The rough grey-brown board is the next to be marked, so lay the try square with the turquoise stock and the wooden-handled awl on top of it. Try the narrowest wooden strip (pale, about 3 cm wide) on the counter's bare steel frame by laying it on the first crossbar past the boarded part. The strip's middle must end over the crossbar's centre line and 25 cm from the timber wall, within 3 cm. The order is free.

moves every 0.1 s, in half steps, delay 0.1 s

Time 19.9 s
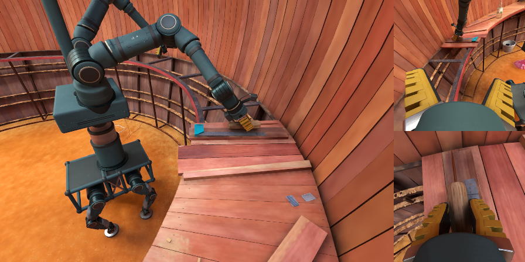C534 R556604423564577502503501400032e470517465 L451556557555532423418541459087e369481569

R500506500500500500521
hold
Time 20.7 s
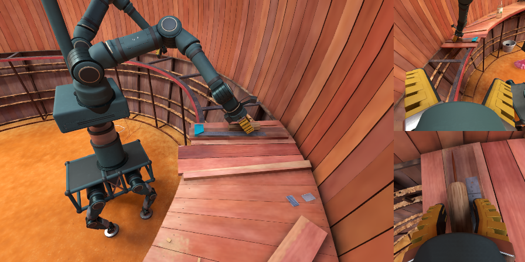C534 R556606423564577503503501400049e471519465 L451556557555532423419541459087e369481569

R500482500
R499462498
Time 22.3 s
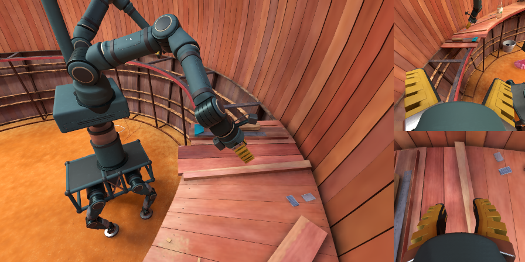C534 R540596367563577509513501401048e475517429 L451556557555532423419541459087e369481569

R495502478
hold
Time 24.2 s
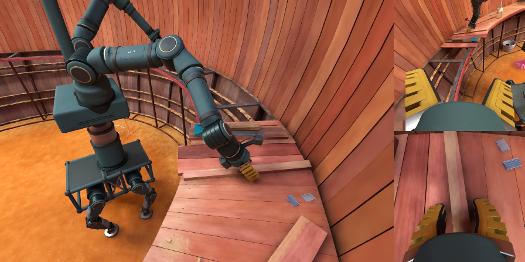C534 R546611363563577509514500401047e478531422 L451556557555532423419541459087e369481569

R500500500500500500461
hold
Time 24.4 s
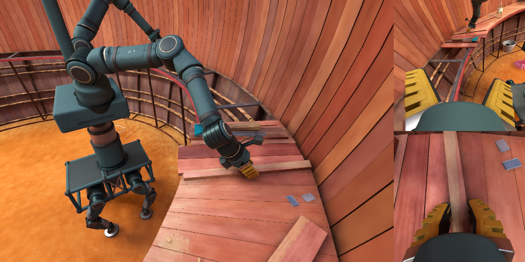C534 R546611363563577508514500401028e478531422 L450556557555532423419541459087e369481569

hold
R502500500
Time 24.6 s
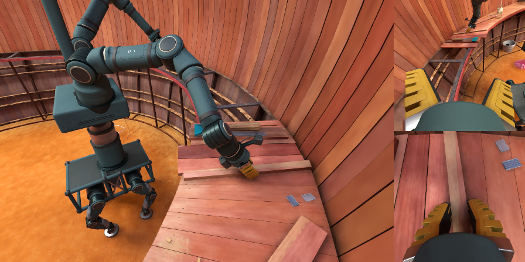C534 R546611363563577509514500401028e478531422 L450556557555532423419541459087e369481569

R502490500
R502476500
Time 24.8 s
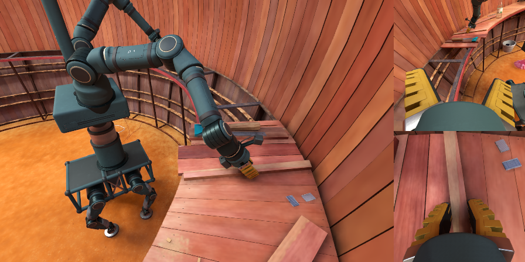C534 R546611363563577509514500401028e478531422 L451556557555532423419541459087e369481569

R499458504
R498448510
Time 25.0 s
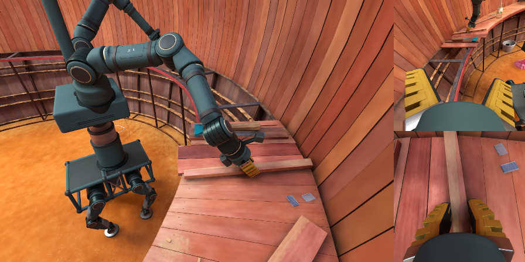C534 R546608363563577509514500401028e478529422 L451556557555532423418541459087e369481569

R499454514e495468519
R499468514e498480518
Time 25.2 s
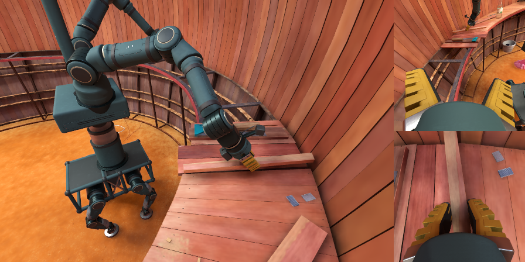C534 R546601365563577508514500401028e477525424 L450556557555532423419541459087e369481569

R500484510
hold
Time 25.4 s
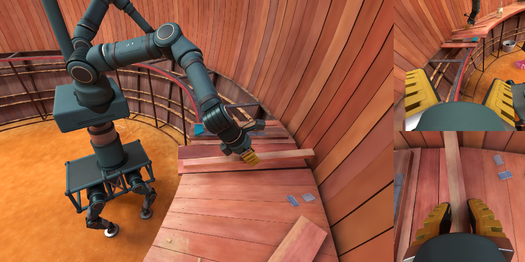C534 R546599366563577509514500401028e477522426 L451556557555532423419541459087e369481569

hold
hold
R499492522
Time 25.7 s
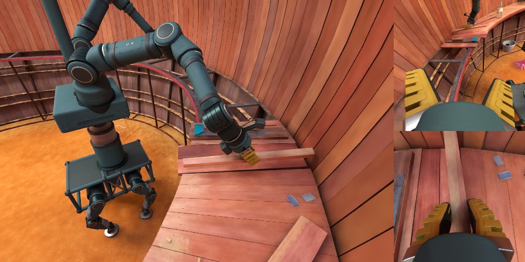C534 R546599366563577509514500401028e477522426 L451556557555532423419541459087e369481569

R497484547
R495474573e491460557
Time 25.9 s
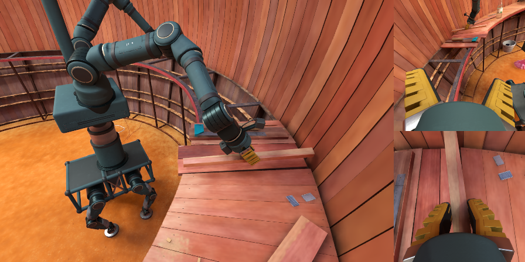C534 R546598368563577509514500401028e476521428 L451556557555532423419541459087e369481569

R491470590500498500500e483452570
R491470599e479452573
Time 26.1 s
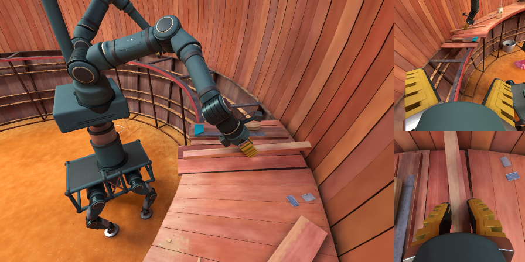C534 R545595376563577509514500401028e475516434 L451556557555532423419541459087e369481569

R492476605502496500500e474456574
R493480609e472462574
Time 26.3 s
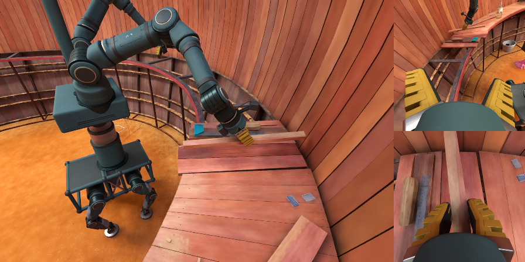C534 R544592386563577509514500401028e473511442 L451556557555532423418541459087e369481569

R492484611500496500500
R492490613
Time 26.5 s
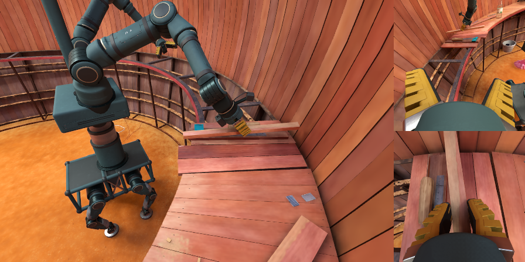C534 R543590398563577510516500401028e470507450 L451556557555532423419541459087e369481569

R492494613e465474568
R491496609500498502500e466484566
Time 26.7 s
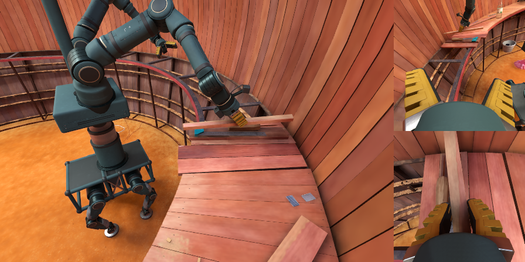C534 R543589411563577511517500401028e466503458 L451556557555532423418541459087e369481569

R491500609500496502500e466488564
R490504611500496500500e467492562
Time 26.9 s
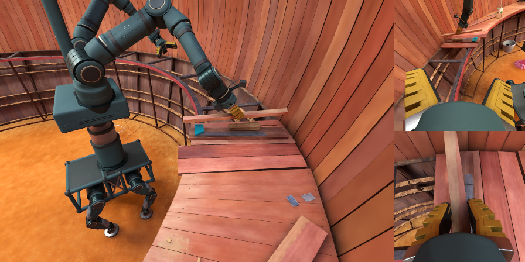C534 R542588422563577511517500401028e462501465 L451556557555532423419541459087e369481569

R492508611500496500500e465496560
R492514611e466502556
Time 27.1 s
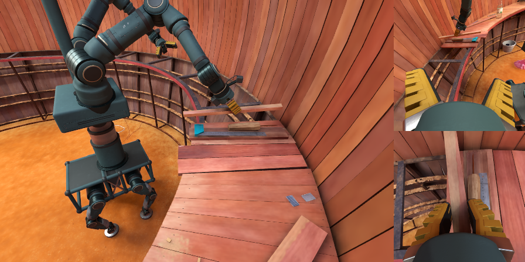C534 R541589434563577512519500402028e459500472 L451556557555532423419541459087e369481569

R491516607500496500500e469506554
R491520607e471512553
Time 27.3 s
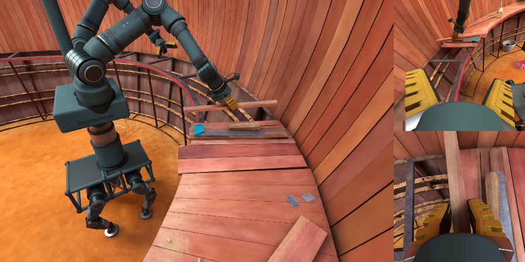C534 R540590447562577512520500402028e455500478 L451556557555532423419541459087e369481569

R491526609e471518553
R492532605500498500500e476526550
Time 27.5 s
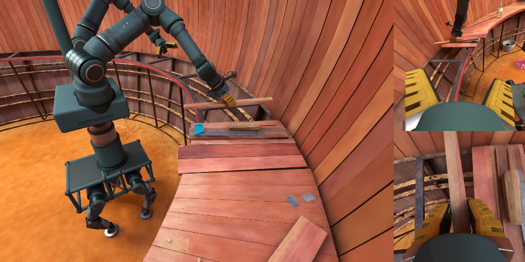C534 R539592455562577513521500402028e452501484 L451556557555532423418541459087e369481569

R492538605500496500500
R493544599
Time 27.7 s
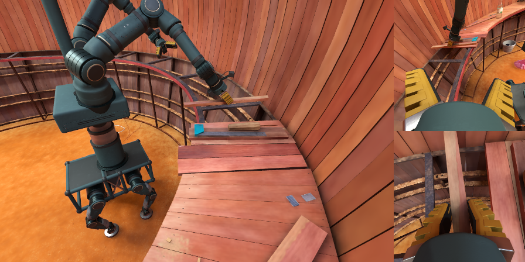C534 R538596470562577513521500402028e449504490 L451556557555532423419541459087e369481569

R492548595
R492552585502498499500
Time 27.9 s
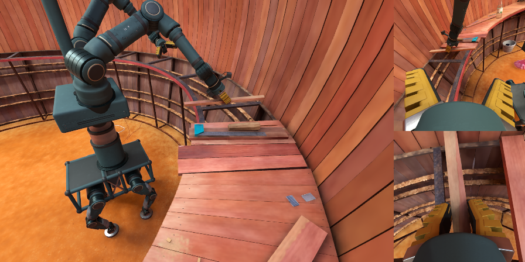C534 R537601481562577514522499403028e447507494 L451556557555532423419541459087e369481569

R493550562
R497544540500498500500
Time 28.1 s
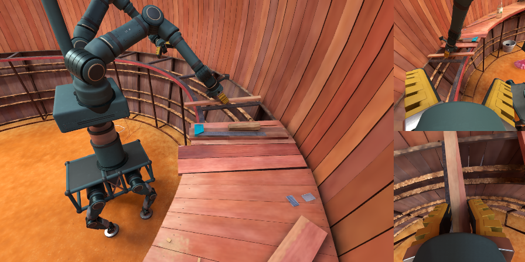C534 R536606491562577514523500403028e445512499 L451556557555532423419541459087e369481569

R498534518
R499520504
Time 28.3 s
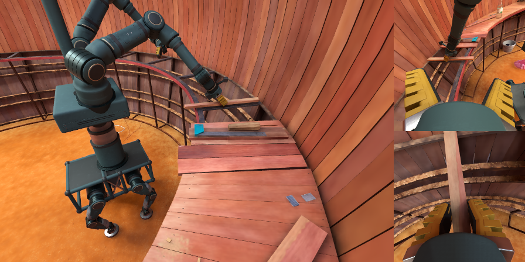C534 R536612496562577515523500403028e445517501 L451556557555532423419541459087e369481569

R500508500500500500527
hold
